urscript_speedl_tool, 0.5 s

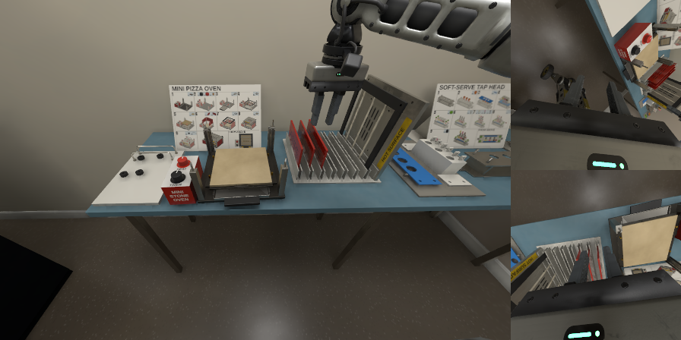R 166 190 400, 0 100 0, -100 0 -9, 28. L -450 210 139, 35 86 36, 65 -51 57, 43. Base. Head -8 42. Camera 1345, 0 67 74, 100 0 0

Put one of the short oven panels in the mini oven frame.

speedl(in_tool([0.000, 0.000, 0.000, 0.00, 0.00, 0.00]), a=5) # right
rq_move(191) # right
speedl(in_tool([0.000, 0.000, 0.000, 0.00, 0.00, 0.00]), a=5) # left
rq_move(156) # left
set_base([0.261, -0.005, -0.069])
set_head([0.00, 0.00])
